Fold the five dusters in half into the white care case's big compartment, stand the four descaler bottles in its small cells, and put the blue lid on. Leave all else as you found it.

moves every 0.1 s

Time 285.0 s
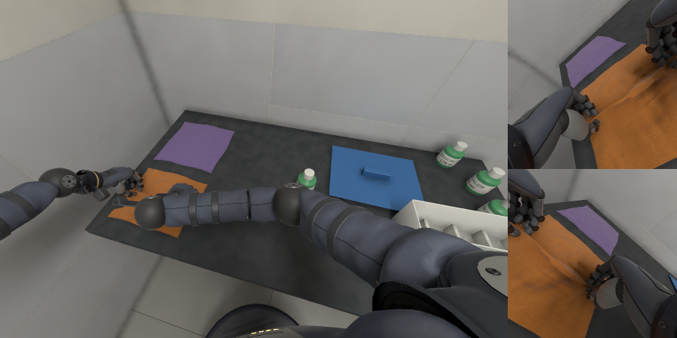C550 R442648335495599509516492598004t515540622i521557624m504561625r487557622l472559609e521601309 L398648349507600505461508408009t516462622i521442624m504435625r488440622l473438609e371576252 E485550

Lt500495499i500501500
Lm500505499l500501500
hold
Lm500506499r500501500l500501500
Lt500498499m500505499
L499506500501500499500i499500500l500501500
R501503501499500500500 L499505499503500498500
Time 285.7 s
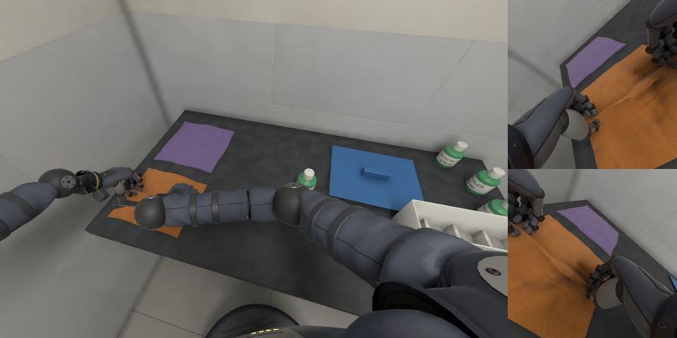C550 R442648335495599509516491598004t516540622i521557624m504561624r487556622l473558609e521601309 L398648349508600506461509409008t516462622i521442624m504436625r488443622l473441609e370576251 E485550

L499504499503499498500t500494499i500502500m500505499
Lt500495499
R501502501499501499500 L500503500
L500503501t500495499i500504499m500502500r500502500l500501500
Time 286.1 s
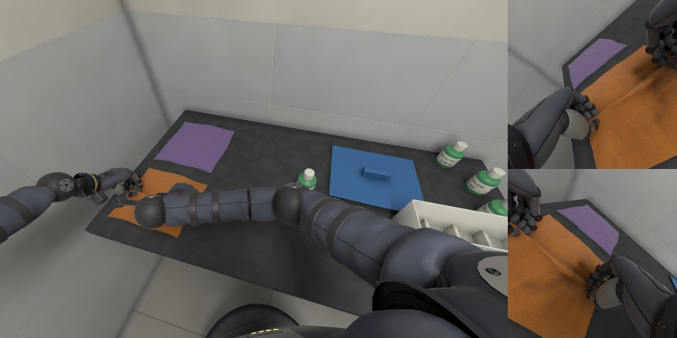C550 R442648335495600509516492598004t516540622i521557624m504561624r487556622l473558609e521601309 L398648349509599509462512408004t516460622i521442624m504441624r488443622l473441609e370577250 E485550

hold
Lt500494499l500502500
Lt500494498i499505499m500502500r500501500
Lr500501500l500502500
Lt500493498r500502500
L500502501m500502500
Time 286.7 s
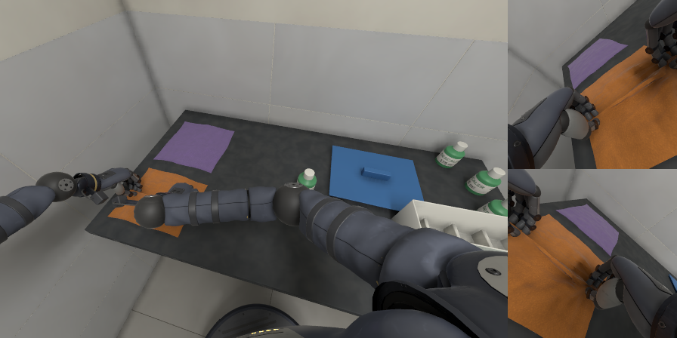C550 R442648335496600508516492598003t516540622i521557624m504560624r487556622l473558609e521601309 L398648349509599509462512408002t516460623i520442625m504443624r488446622l473444609e370577250 E485550

R501501501e501496504 L500501501l500501500
R501499501e501493506 L500500501i500506498r500501500
R501498501e500492506 L500499501t500492497m501502499l500501500
R500497501t500505499e500491506 L501497500r500501500
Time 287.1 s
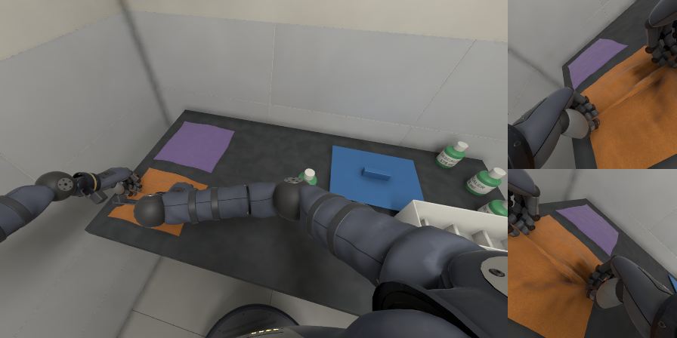C550 R442647335496600508516493598001t516542622i521557624m504559624r487556622l473558609e521598310 L398647348509599509462512408001t516459623i521443625m504444624r488447622l473445609e370576249 E485550

R500496500l500499500e500492506 L501496500i500506498l500501500
R500494500i499497499m500498500e500491506 L500494500
R501493500i499496499r500499500e500492505 L500493500
R500492500t500505499l500499500e500493504 L500491501
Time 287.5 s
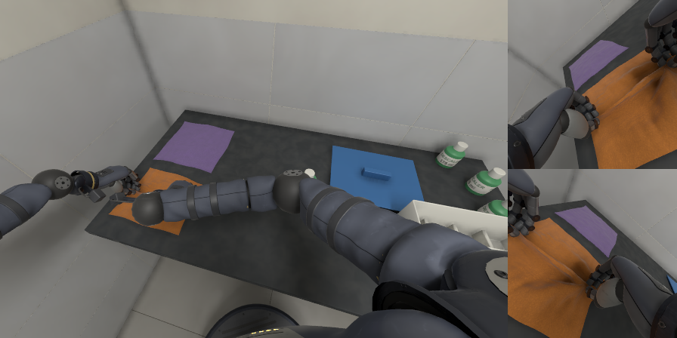C550 R443645335496600508516493598001t516542622i520557624m504559625r487555622l473557609e521595312 L398645348509599509462512408000t516459623i521444624m505444624r488447622l473446609e370575249 E485550

R500492500i500495499m501498500r500498500 L501491500
R500494500t501505498m501497499l500499500 L501494500
Rt501506498i500494498l500498500 L500498500
Ri500494498r500499500
Rm500497499
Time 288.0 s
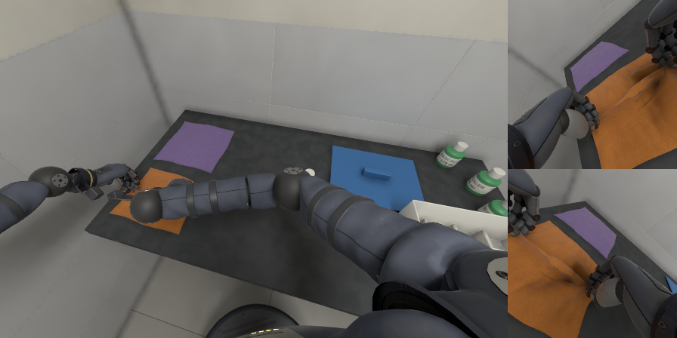C550 R442643335496600508516493598000t516542622i521557625m504558625r487553622l473555609e521594313 L398643348509599509462512408000t516459623i521444624m505444624r488447622l473446609e369574248 E485550

hold
hold
hold
hold
R500497499i499494498 L500497500500501500500
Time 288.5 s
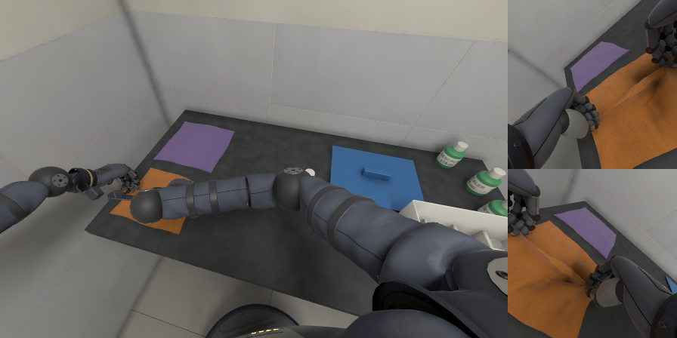C550 R442643335496600508516493598000t516542623i521557625m504558625r487553622l473555609e521594313 L398643348509599509461512408000t516459623i521444624m505444624r488447622l473446609e369574248 E485550

R500493499 L500494500
R500489500501500500500m500497499 L500489500500502501500
R500487500502500499500 L500486500499502501500
R500484500502499499500e498487507 L500483500499502501500
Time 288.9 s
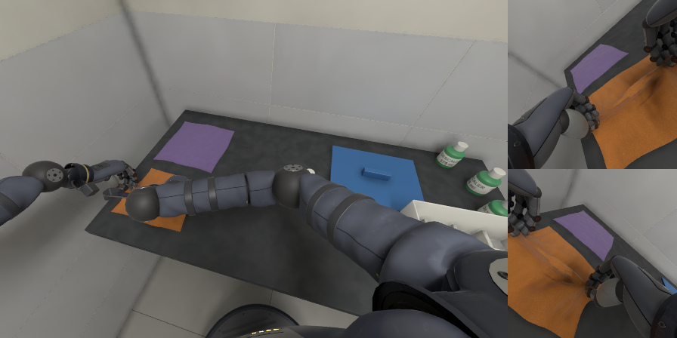C550 R442639335497599509516491598000t516542623i520557625m504558625r487553622l473555609e521592314 L398639348509599508459511409000t516459623i521444624m505444624r488447622l473446609e369573248 E485550

R500481500501499499500r500499500e498480511 L501480500
R501477501501499499500e498480510 L501476500500501501500
R501474501501498498500m500497499e499483508 L501473501501501501500
R502472502502498498500e500480509 L501473501502500501500
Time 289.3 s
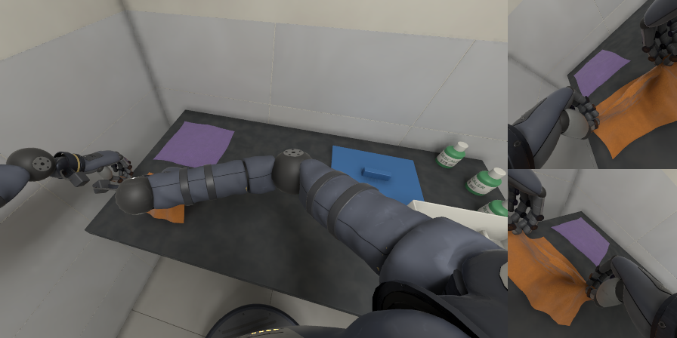C550 R443628335498599512513489598000t516542623i520557625m504558625r487552622l473555609e520584318 L398628349507599509457511410000t516459623i521444624m505444624r488447622l473446609e367569247 E485550

R503472504502497498500e501475511 L502473501502500500500
R504473505501496498500t501507497i500493498e504476511 L503473502502500500500
R505474506501496499500e506475511 L504474502502500500500
R506475507501495499500e510473512 L505475503502499501500
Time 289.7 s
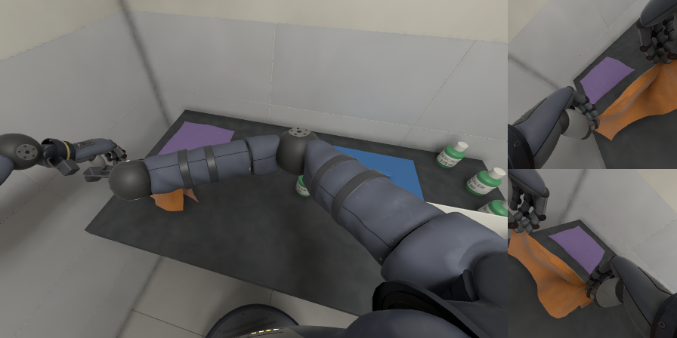C550 R444618337500599514509486599000t516542623i521556625m504557625r487552622l473555609e521574323 L399618349507599511458513410000t516459623i521444624m505444624r488447622l473446609e366565246 E485550

R508475509501494499500e512476511 L507475503502498501500
R510477511501494499500e516482510 L509477504502498500500
R512479512501494499500 L511479504502497500500
R514480514502493499500 L512480505502496501500
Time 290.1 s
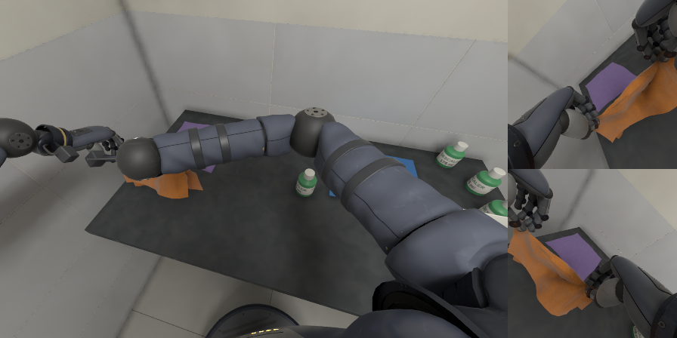C550 R449607342500599516498484599000t516541623i521556625m504557625r487552622l473555609e527566327 L403607351506599515461516409000t516459623i521444624m505444624r488447622l473446609e366561247 E485550

R515481514502492499500 L513481505502496501500
R516482514501492499500 L515482505501496500500
R516484515501493499500 L515483505501496500500
R517484516501493499500 L516484506501495500500
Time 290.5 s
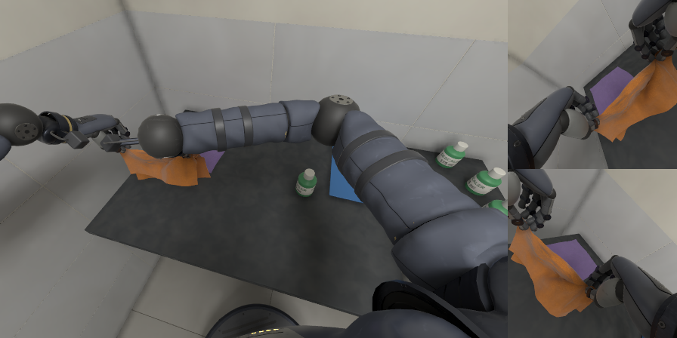C550 R455600349499598518487482598000t516541623i521556625m504557625r487552622l473555609e537561330 L409600354504598517467517407000t516459623i521444624m505444624r488447622l473446609e367559250 E485550

R517485516501493499500 L516485506501495501500
R518486515501492499500 L517486505501495501500
R519487515501492499500 L518487505502496501500e504494510
R520488516501492500500 L519487506502496501500e505493512
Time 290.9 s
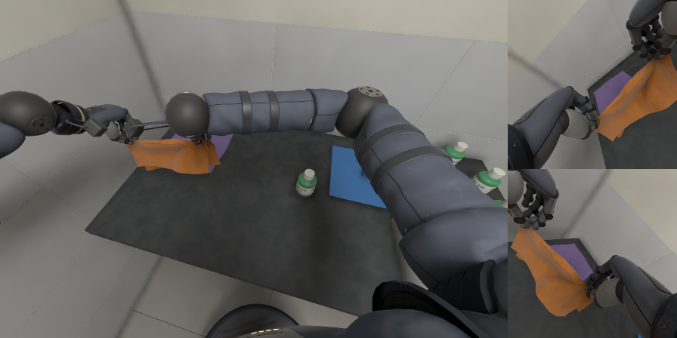C550 R463594355499598519476481595000t516541623i521556625m504557625r487552622l473555609e549558332 L417594356502598519473519406000t516459623i521444624m505444624r488447622l473446609e368558254 E485550

R519488516501493500500 L520487506501495501500e506493514
R520489516501493499500 L521490505500495500500
R520489515501493499500 L521490506501495500500
R521490515501493500500 L521490506501495501500
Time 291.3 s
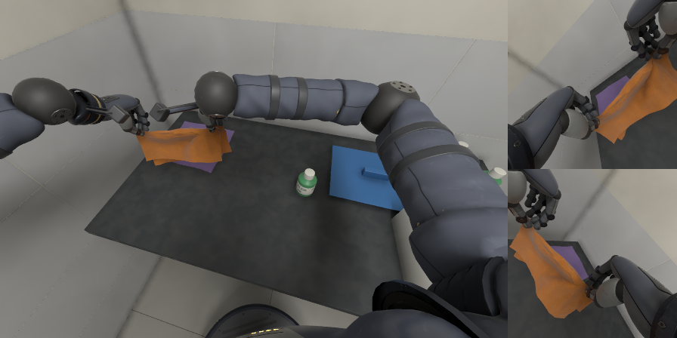C550 R470589361498598520467480592000t516541623i521556625m504557625r487552622l473555609e561555331 L424589358500598520480520404000t516459623i521444624m505444624r488447622l473446609e371555260 E485550

R521491515501493500500 L522490505501495501500
R522492516501493500500 L524491505501495501500
R522493515501493500500 L523493506501495501500
R520495514501494500500 L521495506501496501500
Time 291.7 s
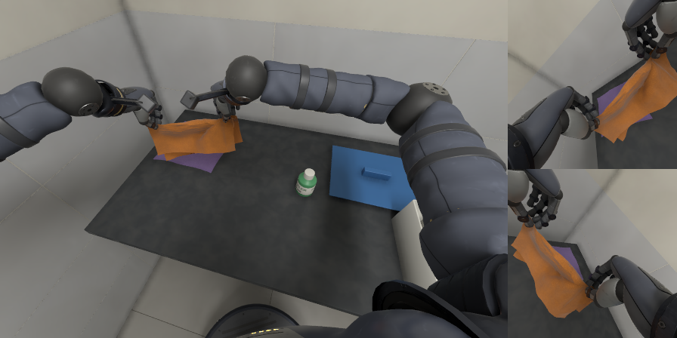C550 R480585369495598522456479587000t516541623i521556625m504557625r487552622l473555609e572555329 L435585361497598522487521403000t516459623i521444624m505444624r488447622l473446609e376554268 E485550

R517496512501495500500 L519496505500496501500
R514497510500496499500 L516497503500496500500
R512497508500496499500 L512497502
R509498506 L509498502500498500500
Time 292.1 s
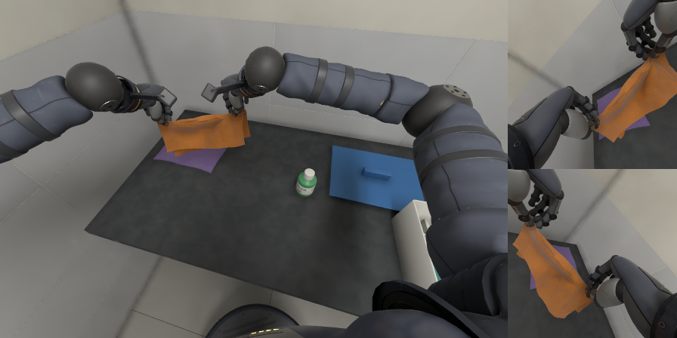C550 R486584372495598522451479585000t516541623i521556625m504557625r487552622l473555609e579555327 L441584362496598522491521403000t516459623i521444624m505444624r488447622l473446609e381553274 E485550

R506499504501498500500 L507499502
R504500502
L501500500
hold
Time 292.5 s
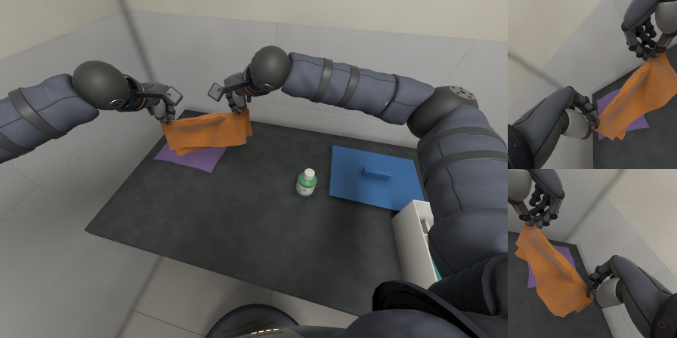C550 R488584374495597522450478584000t516541623i521556625m504557625r487552622l473555609e581555326 L443584363495598522493521403000t516459623i521444624m505444624r488447622l473446609e382553276 E485550

hold
hold
hold
hold
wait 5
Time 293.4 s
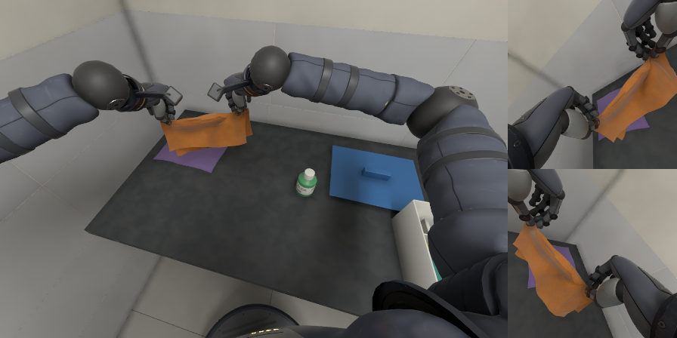C550 R487584374495597522450478584000t516541623i521556625m504557625r487552622l473555609e581555326 L443584363495598522493521403000t516459623i521444624m505444624r488447622l473446609e382553276 E485550

B500500498
B500500492
B500500483
B500500473
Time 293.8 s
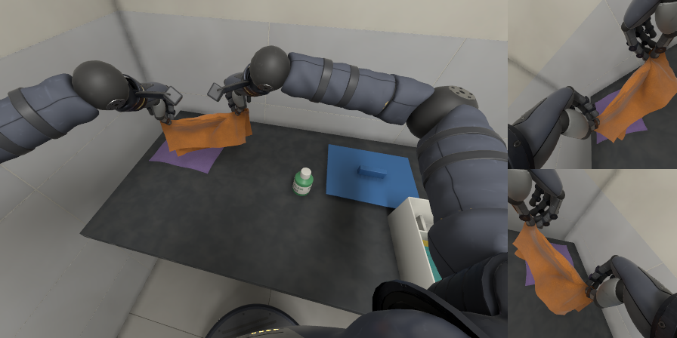C550 R488584374495597522450478584000t516541623i521556625m504557625r487552622l473555609e581555327 L443584363495598522493521403000t516459623i521444624m505444624r488447622l473446609e382553274 E485550

R502500501 L502500500 B500500463
B500500454
R502500500 L502500500 B500500447
B500500440
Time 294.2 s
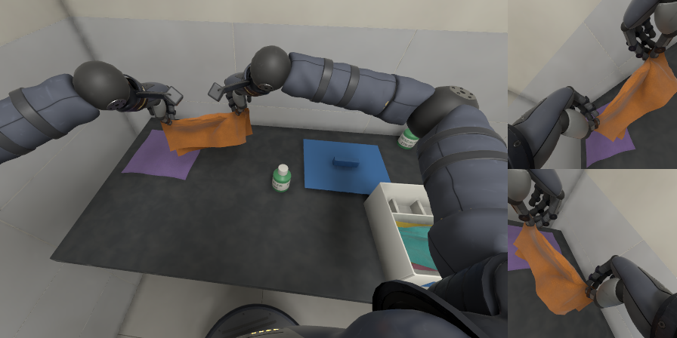C550 R488584374495597522450478584000t516541623i521556625m504557625r487552622l473555609e579555328 L443584363495598522493521403000t516459623i521444624m505444624r488447622l473446609e381553273 E485550

R501499500 B500500434
R501499500 L501499500 B500500428
B500500424
B500500420
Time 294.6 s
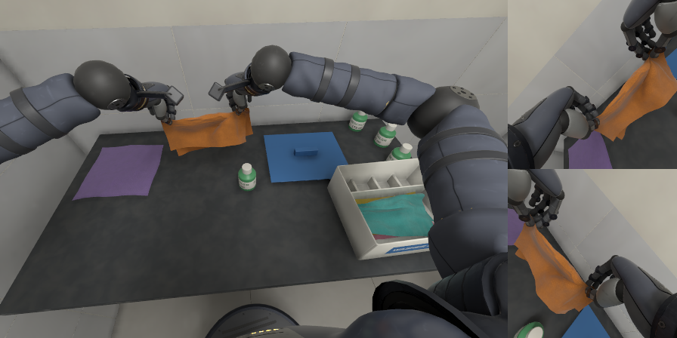C550 R488584374495597522450478584000t516541623i521556625m504557625r487552622l473555609e579555328 L443584363495598521493521403000t516459623i521444624m505444624r488447622l473446609e381553272 E485550

R501500499 B500500418
B500500417
R501500499500501500500 B500500417
B500500418
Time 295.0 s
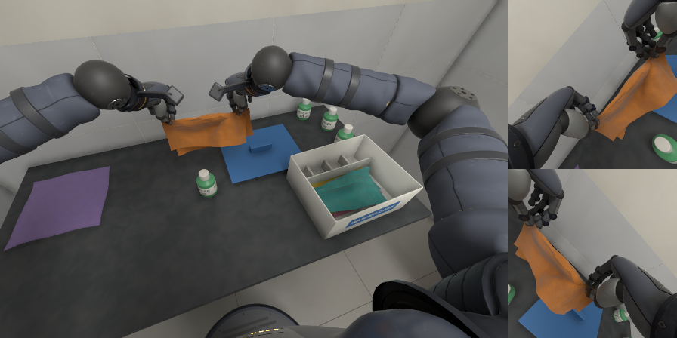C550 R488584374495597522450478584000t516541623i521556625m504557625r487552622l473555609e582555326 L443584363495598521493521403000t516459623i521444625m505444624r488447622l473446609e383553276 E485550

B500500420
B500500424
B500500428
R499499500 B500500434
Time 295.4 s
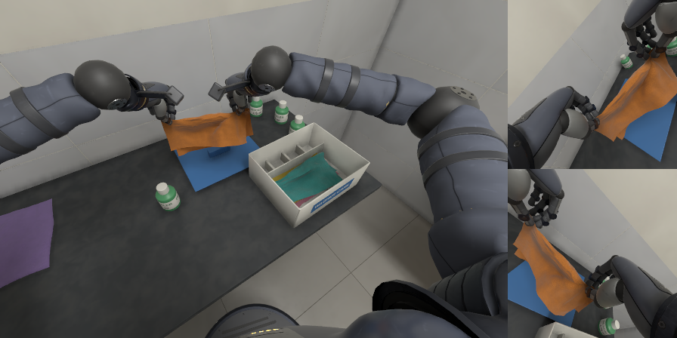C550 R488584374495597522450478584000t516541623i521556625m504557625r487552622l473555609e579555328 L443584363495598521493521403000t516459623i521444625m505444624r488447622l473446609e381553273 E485550

B500500441
B500500448
L499500499 B500500456
R499500499 B500500464
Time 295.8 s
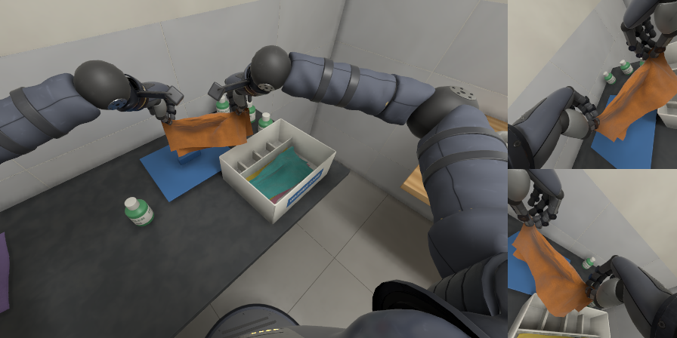C550 R488584374495597522450478584000t516541623i521556625m504557625r487552622l473555609e581555326 L443584363495598521493521403000t516459623i521444625m505444624r488447622l473446609e382553276 E485550

Le498495499 B500500474
R498500499500499500500 L498500499 B500500483
hold
hold
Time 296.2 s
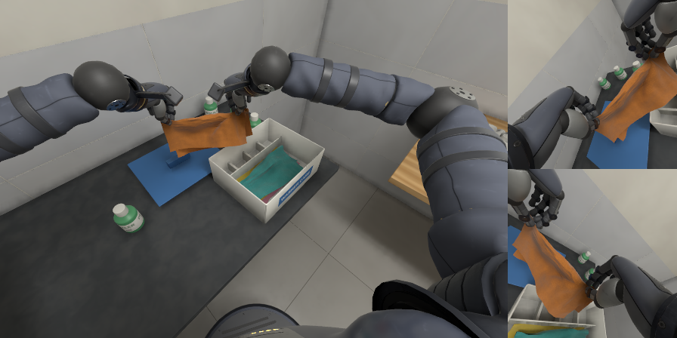C550 R487584374494597522450478584000t516541623i521556625m504557625r487552622l473555609e581555326 L443584363495598521493521403000t516459623i521444625m505444624r488447622l473446609e382552275 E485550

hold
B500500500
hold
hold
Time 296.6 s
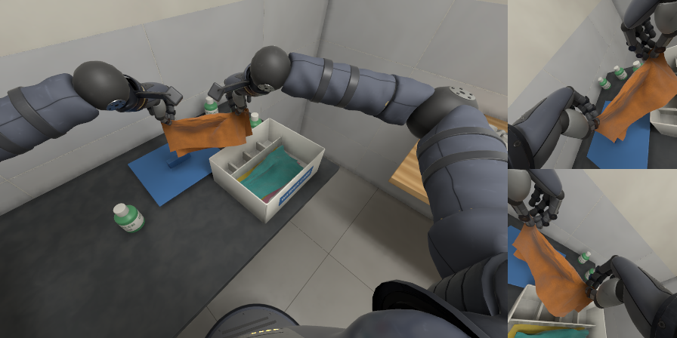C550 R488584374494597522450478584000t516541623i521556625m504557625r487552622l473555609e581555326 L443584363495598522493521403000t516459623i521444625m505444624r488447622l473446609e382552275 E485550

hold
hold
R502500500500499500500 L502500499500499500500
R505500501500497500500 L506500498500497500500
R509500503500496500500 L511500496500496500500
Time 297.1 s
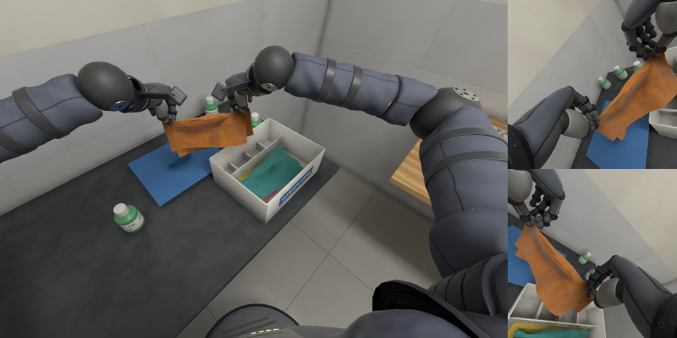C550 R489584374494597522447478582000t516541623i521556625m504557625r487552622l473555609e583555326 L444584362495598521495521402000t516459623i521444625m505444624r488447622l473446609e383552276 E485550

R511499504500495500500 L514500495500495500500
R514499504499493500500 L517499493500493501500
R517500504499492500500 L521499492499492500500
R520500504500491500500 L524500491499491500500
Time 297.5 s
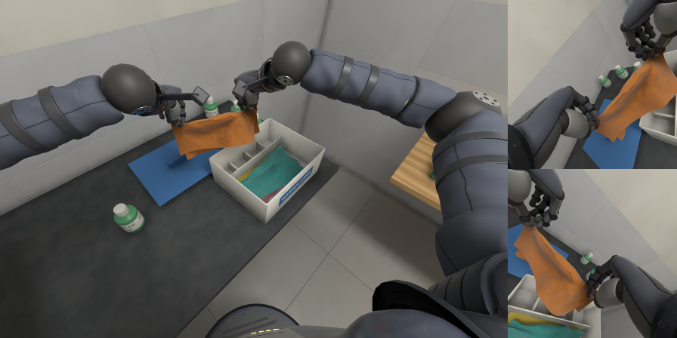C550 R495584376492598520439479577000t516541623i521556625m504557625r487552622l473555609e589555323 L452584359493598520505521402000t516459623i521444625m505444624r488447622l473446609e388551281 E485550

R521500504500491500500 L525500491500491500500
R521499503499491499500 L526500491500492501500
R521499502499492499500 L527500490499492500500e523495517
R522499502499492500500 L529500489499492500500e527495518
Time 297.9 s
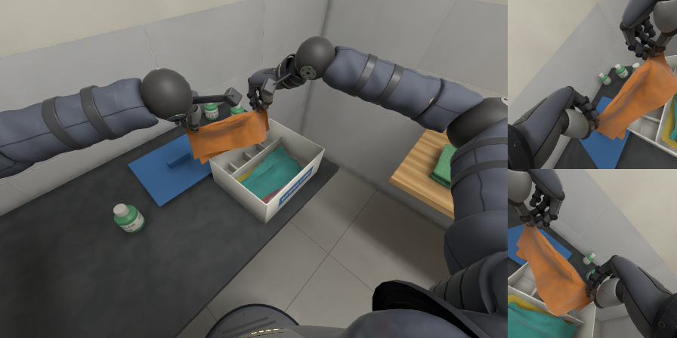C550 R504584377490598519430480568000t516541623i521556625m504557625r487552622l473555609e597556319 L463585355490598519518520404000t516459623i521444625m505444624r488447622l473446609e397551288 E485550

R524500502499491500500 L530500489499491500500e530495518
R525500502500491500500e518500487 L532500490499491500500
R525499502500492500500 L532499491500491499500
R525498501499492500500 L533498490500492499500
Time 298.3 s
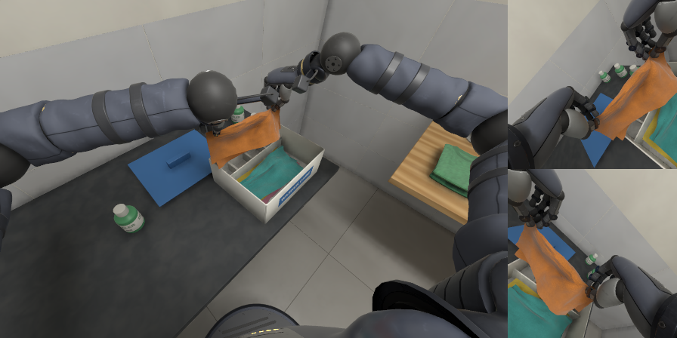C550 R514584378488598517422480559000t516541623i521556625m504557625r487552622l473555609e604555313 L476584351489598517530520407000t516459623i521444625m505444624r488447622l473446609e410548295 E485550

R525500500499492499500 L533500489499492499500e534486512
R525498500499492499500 L533499489499492499500e535473509
R526499498499492499500 L533498489500492500500e538472507
R527499497499493500500 L533498489500493500500e537478505
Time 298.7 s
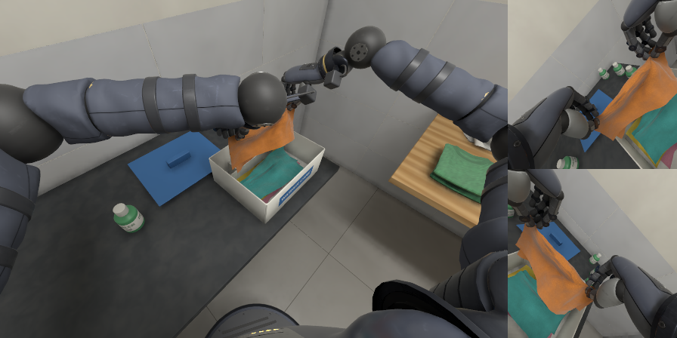C550 R525583377487598514415482550000t516541623i521556625m504557625r487552622l473555609e609555308 L491583346488598515541519411000t516459623i521444625m505444624r488447622l473446609e425540300 E485550

R526500495499494500500 L533499488499494499500e536487504
R525500493500494499500 L532500487498496499500e535493503
R524499492500494498500 L530500486498497500500e532488500
R522503490500496498500 L525502487e527490499
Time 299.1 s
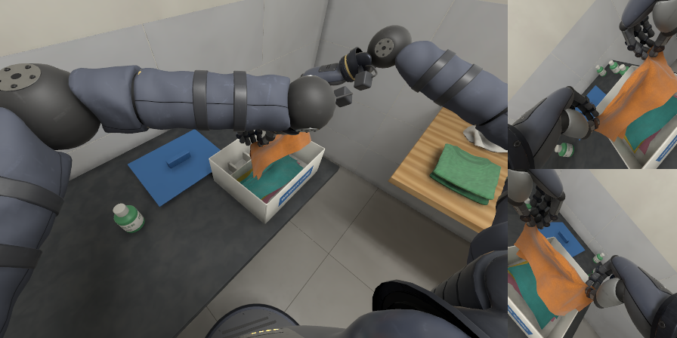C550 R536583374487598513411483542000t516541623i521556625m504557625r487552622l473555609e615555303 L504584341487598512546517413000t516459623i521444625m505444624r488447622l473446609e440535301 E485550

R518506490500498498500 L520505489499500500500
R513507492 L513508491498501500500
R508506494500499499500 L508507495498501500500
R503505497 L503504498
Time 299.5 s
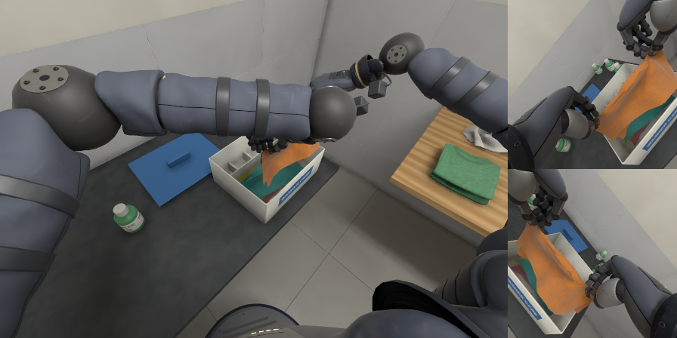C550 R541586371489599513410485541000t516541623i521556625m504557625r487552622l473555609e619555298 L509586338487599510546515412000t516459623i521444625m505444624r488447622l473446609e447535301 E485550

hold
R500500500
hold
hold
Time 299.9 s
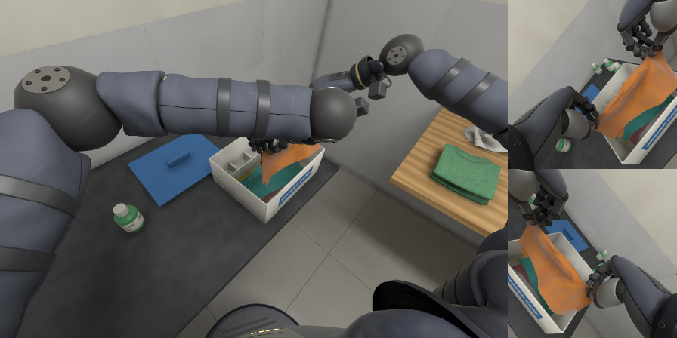C550 R541587371489599512410485541000t516541623i521556625m504557625r487552622l473555609e619555298 L509587338487599510546515412000t516459623i521444625m505444624r488447622l473446609e447535301 E485550

hold
hold
hold
hold
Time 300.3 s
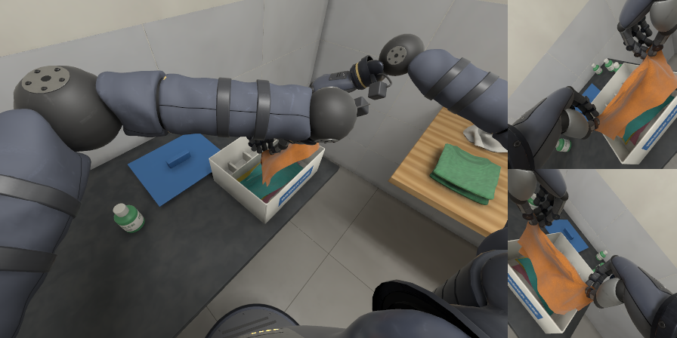C550 R541587371489599512410485541000t516541623i521556625m504557625r487552622l473555609e619555297 L509586337487599510546515412000t516459623i521444625m505444624r488447622l473446609e447535301 E485550

hold
hold
hold
hold
hold
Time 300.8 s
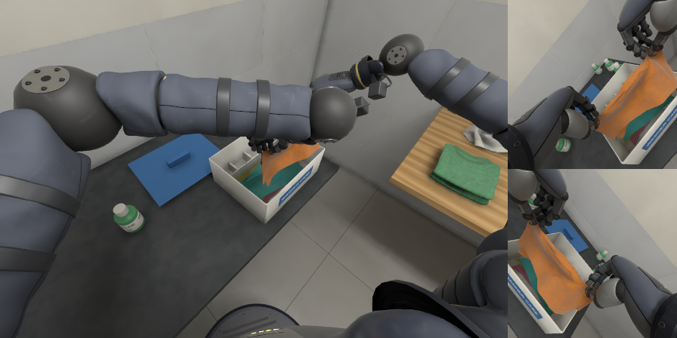C550 R541587371489599513410485541000t516541623i521556625m504557625r487552622l473555609e619555298 L509586338487599510546515412000t516459623i521444625m505444624r488447622l473446609e447535301 E485550

R499502500500499499500 L499503500
R498505501 L499506501499501500500
R498509502500499499500 L498509501
R497512502500499499500 L497512502499501500500
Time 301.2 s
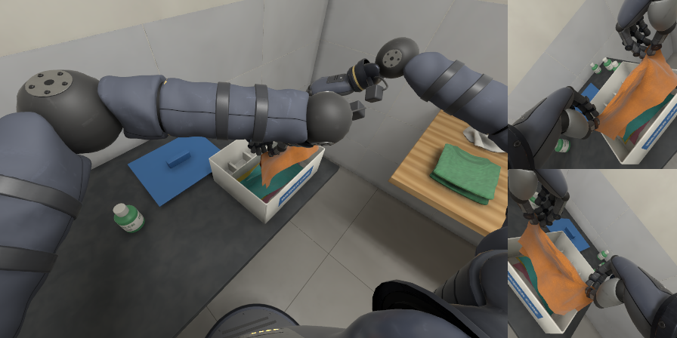C550 R541589371490599512409486540000t516541623i521556625m504557625r487552622l473555609e618556298 L509589338487599509545514412000t516459623i521444625m505444624r488447622l473446609e446536301 E485550

R497516502500499498500 L497516502498502500500
R498518502499498497500 L497518502498502499500
R499519502499498497500 L498519501497503499500
R499519501499497497500 L499520500497503499500
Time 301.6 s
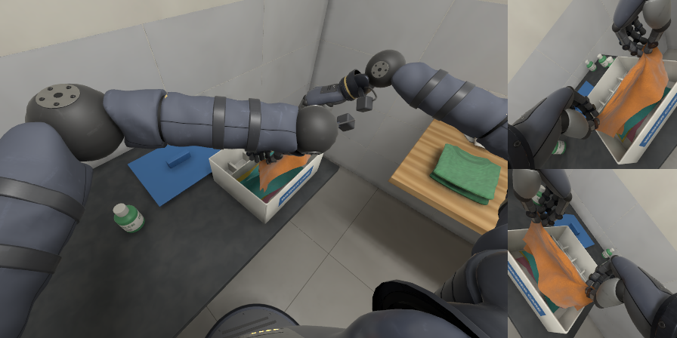C550 R540597372494599511408490537000t516541623i521556625m504557625r487552622l473555609e617558300 L508597338488599506541510410000t516459623i521444625m505444624r488447622l473446609e445541302 E485550

R500520499499497496500 L500520500497503498500
R501520498499497495500 L501519499496503498500e496523502
R501519499498497496500 L501519499496503498500
R500519499498497496500 L500520499496502498500
